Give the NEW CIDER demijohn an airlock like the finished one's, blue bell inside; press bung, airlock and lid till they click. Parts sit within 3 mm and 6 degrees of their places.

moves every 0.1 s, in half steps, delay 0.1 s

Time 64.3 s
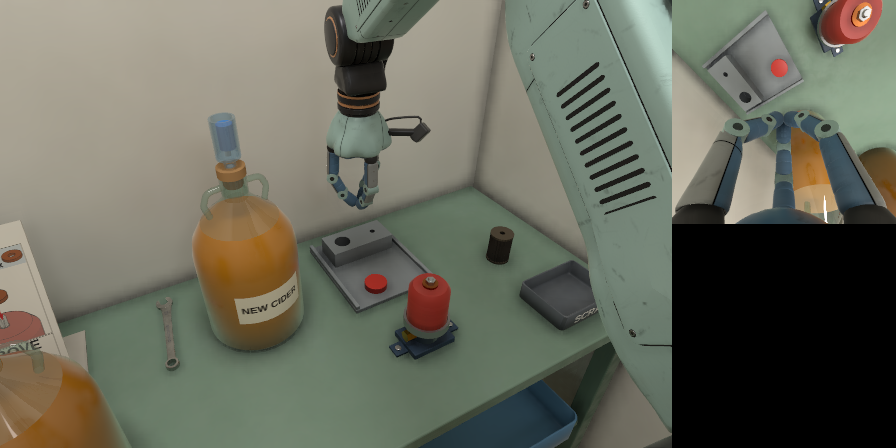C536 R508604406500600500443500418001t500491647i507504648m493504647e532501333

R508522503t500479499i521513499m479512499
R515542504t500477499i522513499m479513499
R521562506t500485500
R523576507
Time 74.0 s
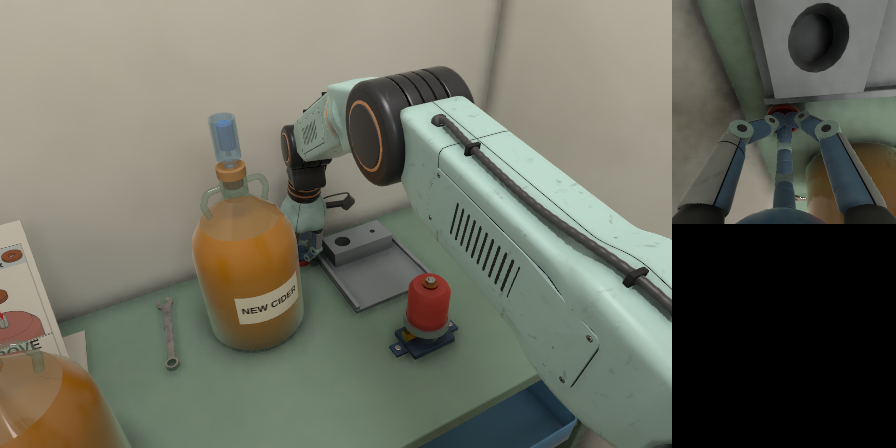C536 R479651431488599507481504402000t500494647i506504647m494505647e517550355

R498500484490500499500t500517489i479488484m521487484
R498500484490500499500t500517490i479488485
R498500484490498499500i480488485
R500500484490498499500m521487485
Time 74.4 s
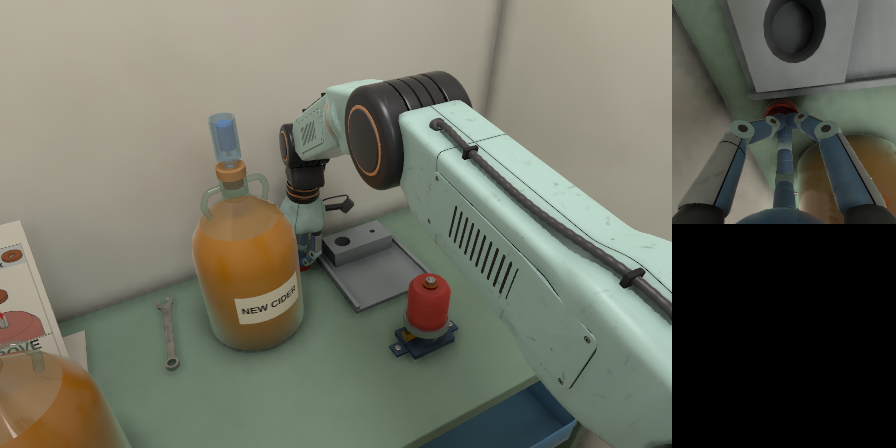C536 R479652427489599499482497402000t500495646i506504646m494504646e517552355

R500500484490500499500t500517490i480487485
R498500486
R499500488
R499500492t500511494i487492492m514491491
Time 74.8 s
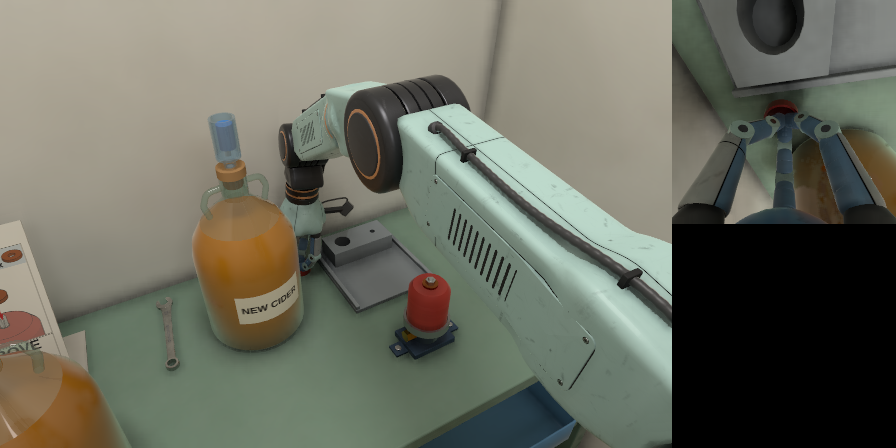C536 R479652423490599495482493402000t500495646i506504646m495504647e517552355

R500500496t500504498i495497497m505497497
Rt500503498i496498498m504497497
hold
Rm505497497
R500496500
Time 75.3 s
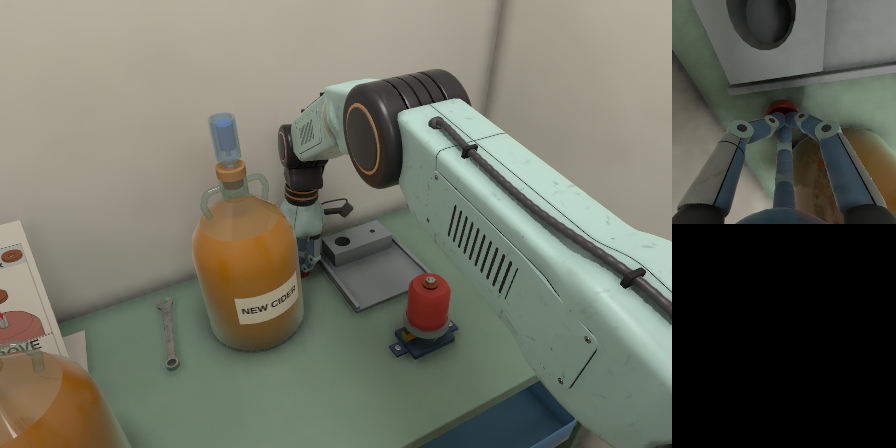C536 R479652423490599495482493402000t500494647i507505647m493505647e517551355

R500484502
R501472508500500498500
R502468516505500491500
R502470520508500485500
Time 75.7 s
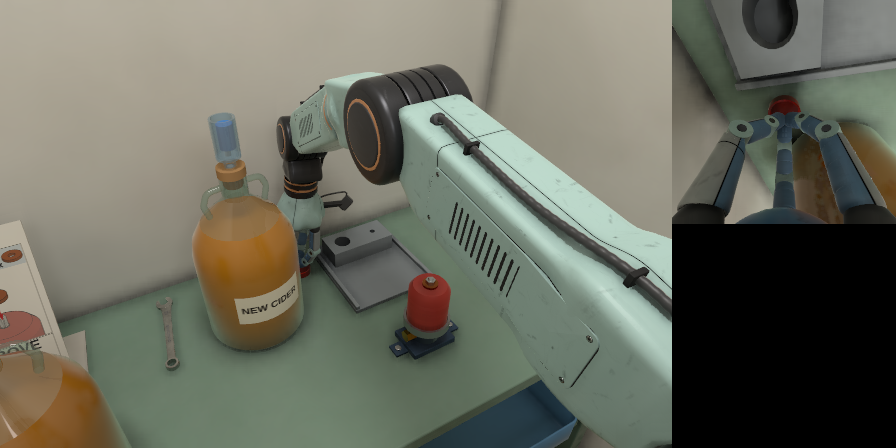C536 R479646425492600496482495402000t500494647i507505647m493505647e516549355

R500478520506500485500t500504498
R500486516505500489500
hold
hold
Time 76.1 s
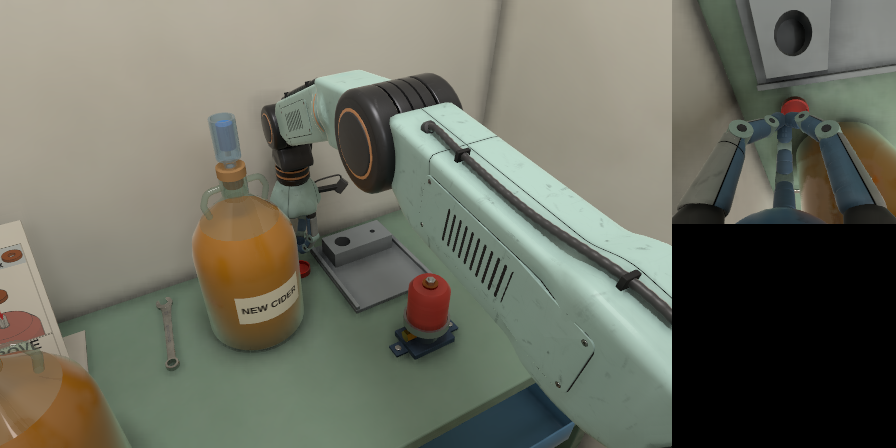C536 R479643428500600500481500402000t500494647i507505647m493505647e514552354

Rt500498499i504502500m497502500
Rt500493499i506503500m494503500
hold
Rt500492500i505503500m495503500
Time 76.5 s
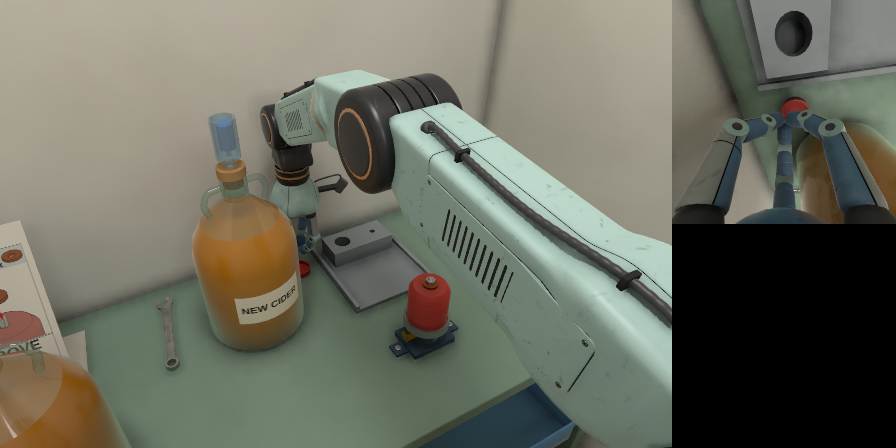C536 R479643428500600500482500402009t500488646i511507647m489507647e514552354

Rt500492501i505503500m495503500
Ri505503500m495503500
Ri505502499m495502499
Ri505502499m495502499
